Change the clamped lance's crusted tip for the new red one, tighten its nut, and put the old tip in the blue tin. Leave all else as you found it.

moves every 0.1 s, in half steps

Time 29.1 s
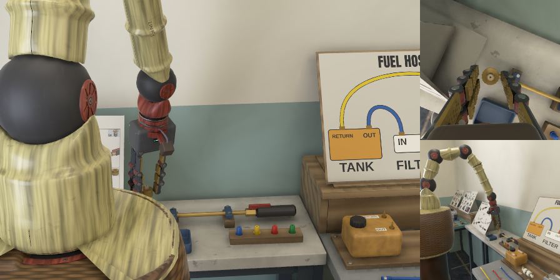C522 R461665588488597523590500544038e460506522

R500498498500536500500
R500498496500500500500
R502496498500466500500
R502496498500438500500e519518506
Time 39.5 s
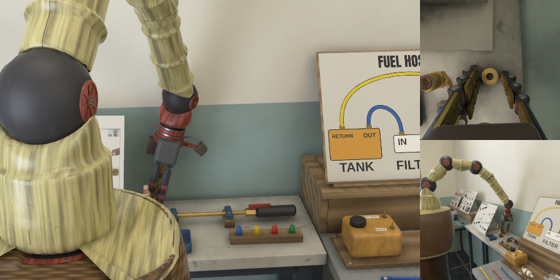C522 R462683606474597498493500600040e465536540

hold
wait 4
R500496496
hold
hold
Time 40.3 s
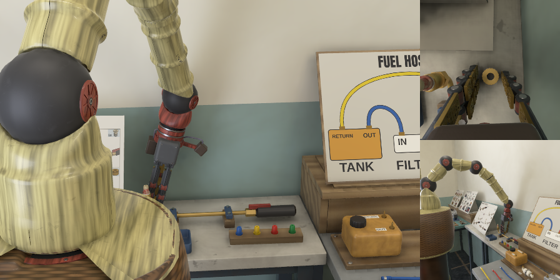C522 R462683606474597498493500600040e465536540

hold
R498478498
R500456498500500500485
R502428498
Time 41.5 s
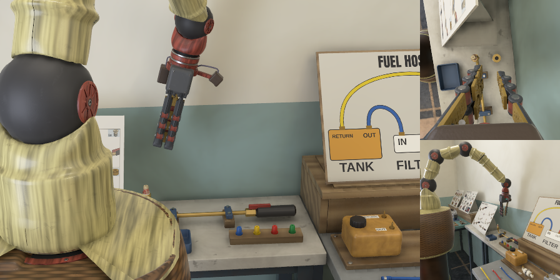C522 R472637598475597503502497600025e466503521

R506460451510568501500
R492484453515584507500
R482502457515588513500
R477518464516584519500
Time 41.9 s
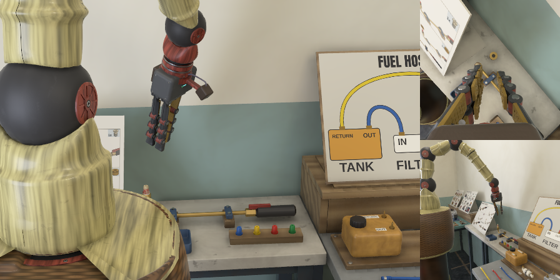C522 R469635589478593529561490578025e463492505

R475528468516578523500
R475542470516570525500
R476554474514560525500
R480558478512544519500
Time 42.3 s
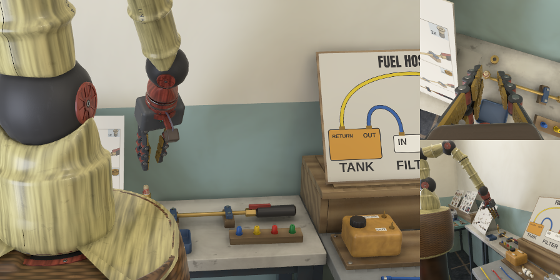C522 R464645583482585549592497538025e459499492

R487550487509524511500
R493534495505510506500e498540496
R498514500e501516508
Re501504506
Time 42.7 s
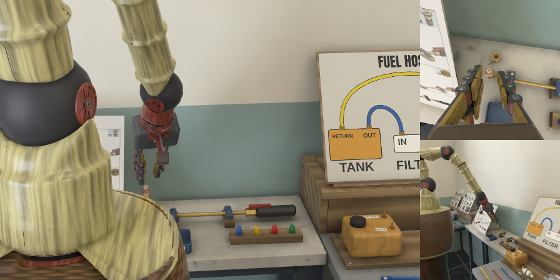C522 R463652583483583553595500530025e457508489

hold
hold
R496510502e502508518
R493524509e503518532
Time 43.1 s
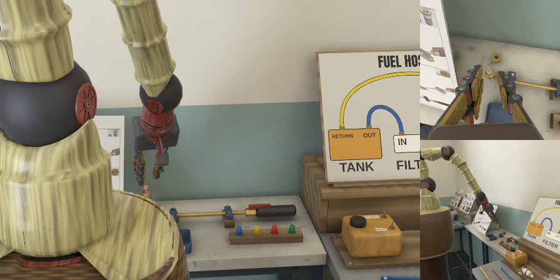C522 R462653583483583553595500531025e457509490

R491534513e503524538
R493534515e503526536
R495528510
R495518507e502518522
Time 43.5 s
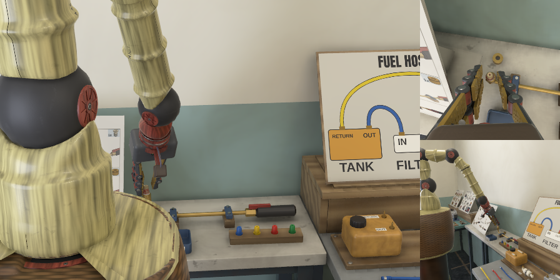C522 R461661587483583553595500531025e458514496

R496506500e501508516
hold
hold
R500498498502500500483
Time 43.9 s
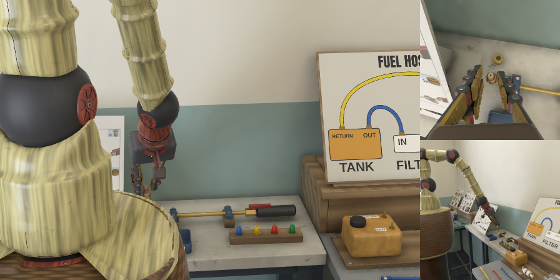C522 R460662587483583553595500531025e458515498

hold
R500498500e503500514
R502496500
hold
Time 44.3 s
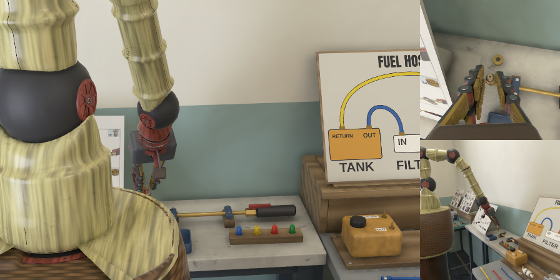C522 R461662587483583553595500531016e458515498

hold
hold
hold
hold
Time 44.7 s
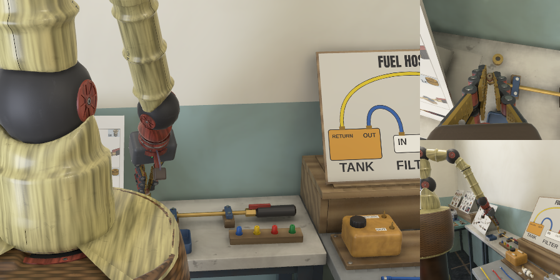C522 R461662587483583553595499531010e458515498

R500498498500500500496
hold
hold
hold
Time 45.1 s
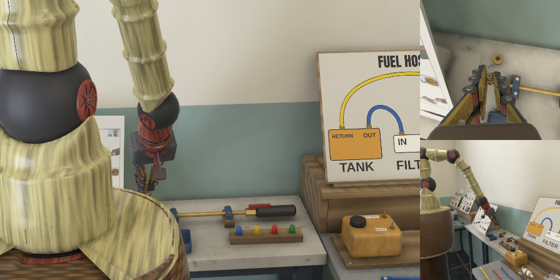C522 R461662587483583553595499531010e458515498

hold
hold
hold
R500482498
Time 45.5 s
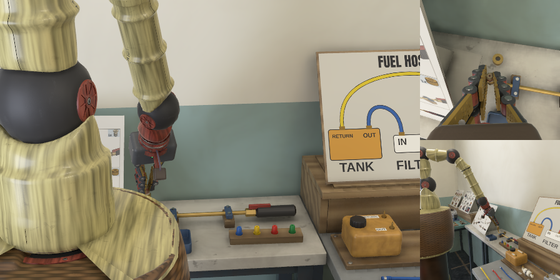C522 R461662587483583553595499531010e458515498

R500468500
R509464507500502500500
R522472520500504500500
R542496542498506502500
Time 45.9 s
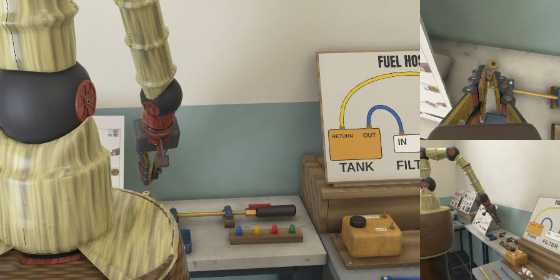C522 R464656590484583554596499529010e459510499

R560524561498508502500
R568544568500510500500
R566552564502512498500
R559560557504510498500
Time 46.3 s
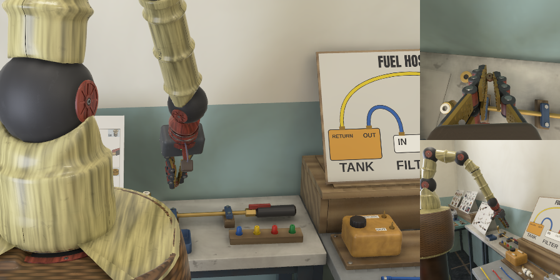C522 R477665604487584553597501523010e467519512

R550564548504508498500
R533562529502506498500e520574538
R515552513502504498500e513556529
R504536502
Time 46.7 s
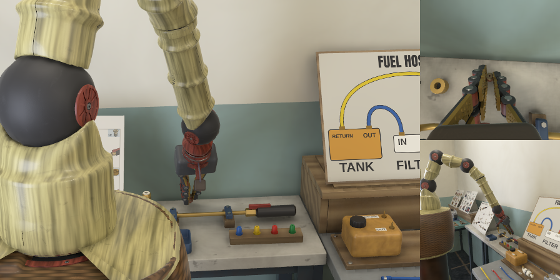C522 R485680611489583554598500519010e472534520

R500516500502502500515
R498504498
hold
hold
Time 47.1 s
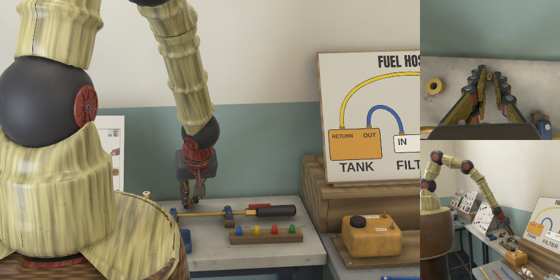C522 R485682611490583555598500518015e472536521

hold
hold
hold
hold
R498478496
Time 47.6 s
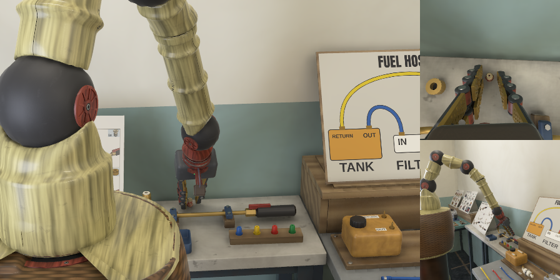C522 R485683612490583555598500518025e472537521

R503460494
R524450478496502498500
R546456458490504499500
R567464444486506499500
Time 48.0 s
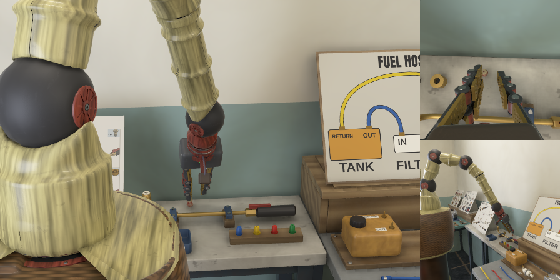C522 R490674607491585552599500517025e474527518

R582476430482506500500
R588482426482508500500
R588486426482508498500
R588490426482508498500
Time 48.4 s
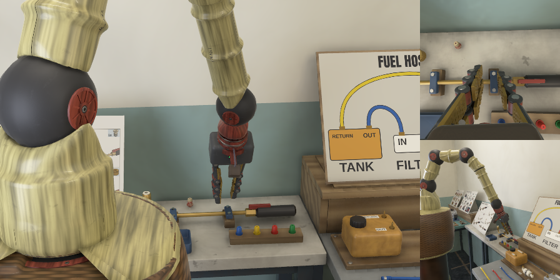C522 R508670592494591542599501512025e486516518

R588492426482508498500
R586494426482508496500
R580494429482508496500
R563496442486508497500
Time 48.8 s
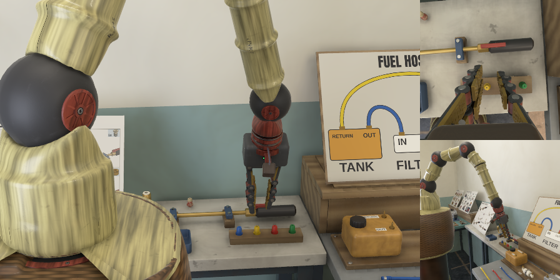C522 R527668576497595530600501506025e498510516

R543498460490506497500
R518500478
R503498492
hold
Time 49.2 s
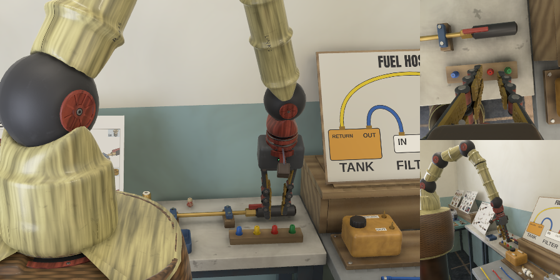C522 R533668571499596526600500503025e501509516

hold
R500512498
R500526498
R500534498
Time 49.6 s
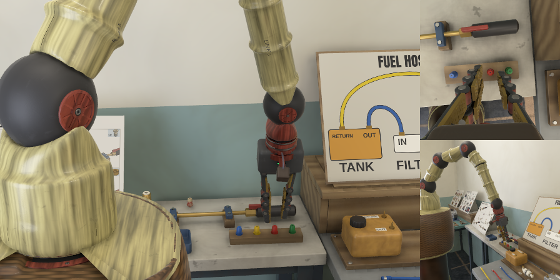C522 R533672571499597526600500503025e502512517

R500534502
R498530500
R496520500
R498508500
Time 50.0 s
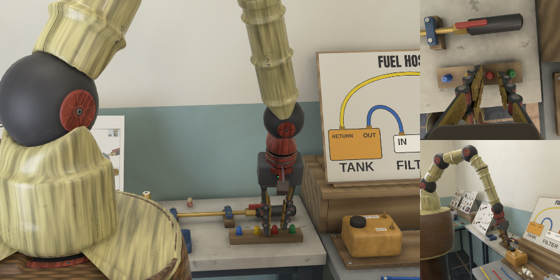C522 R533679572499597526600500503025e504518519

hold
hold
R498496496500500500483
R498498498
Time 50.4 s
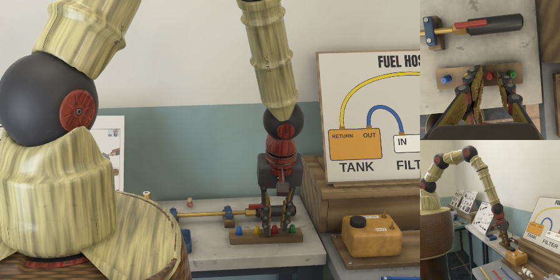C522 R533679572499597526600500503025e504518519

hold
hold
hold
hold
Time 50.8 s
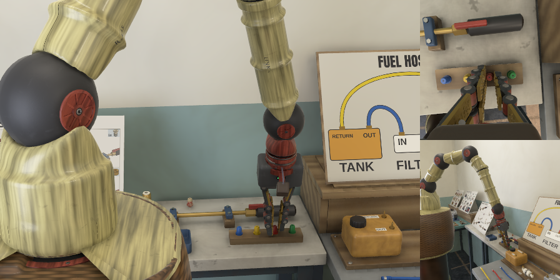C522 R533679573499597526600500503010e504518519

hold
R498496496500500500496
hold
R498498496500500500504
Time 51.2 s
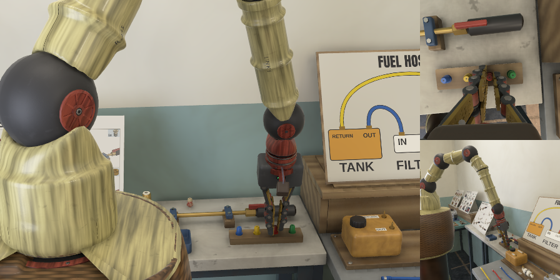C522 R533679572499597526600500503009e504518519

Re505504510
R498496498
hold
hold
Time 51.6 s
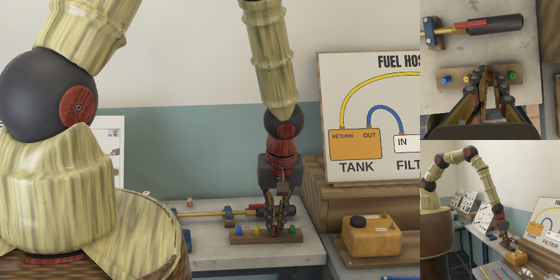C522 R533679572499597525600500503009e504518520

hold
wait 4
R496496496
hold
hold
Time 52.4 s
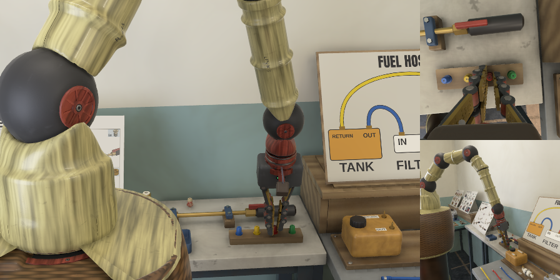C522 R533679572499597526600500503009e504518520

hold
R498482496
R496464498
R484450501500498500500
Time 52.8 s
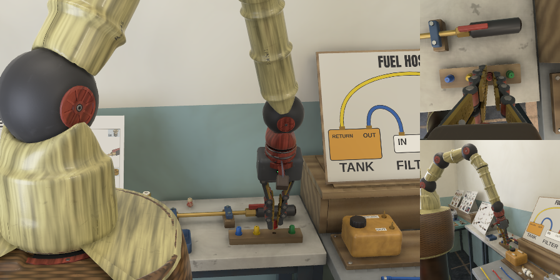C522 R532674573499597526600500503009e503515519

R464448503500494500500
R435446510500488500500
R407448516498482500500
R393454520498478500500
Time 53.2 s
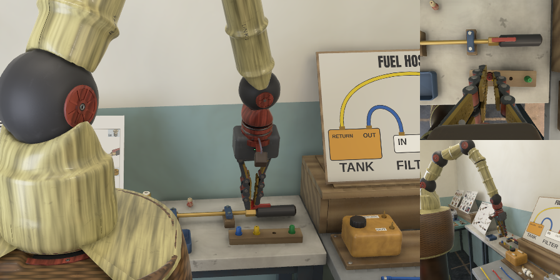C522 R520665575498597525599499512009e494504518

R390460522500476500500
R388464522500476502500
R389466520500478502500
R389470520500478502500
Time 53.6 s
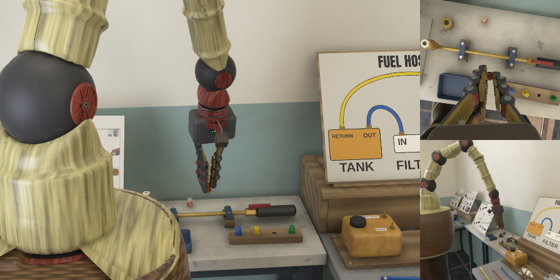C522 R493656581494597524595499530009e479497520

R386476522500476502500
R384480525500476502500
R386486522500478502500
R403500517502480504500
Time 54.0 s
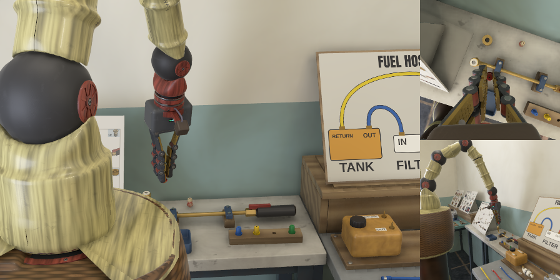C522 R468653587490597522589499546009e465494522

R425512513502484504500
R458524506500490502500
R488530501
R502520498
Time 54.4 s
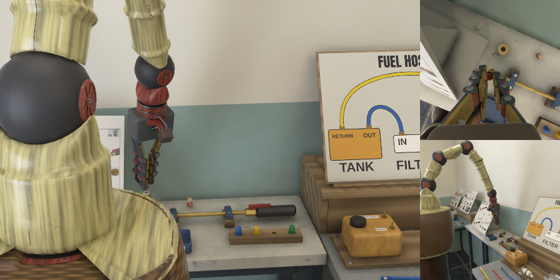C522 R460659589487597521586500552009e460498526

R504504498
hold
hold
hold
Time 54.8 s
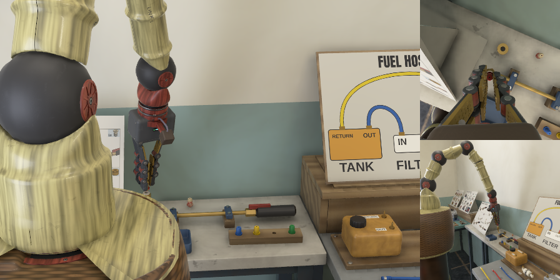C522 R461659588487597522586500551009e460499526

hold
R502498498
R502498500
R502498498
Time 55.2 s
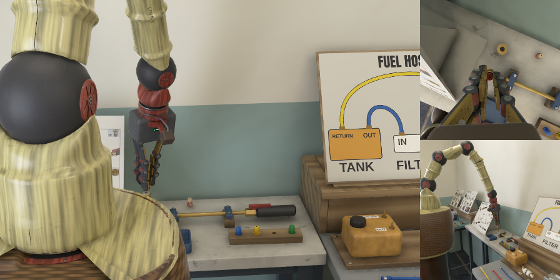C522 R461659589487597522586500551009e460499526

hold
hold
hold
R498498498502500502500
R498500498
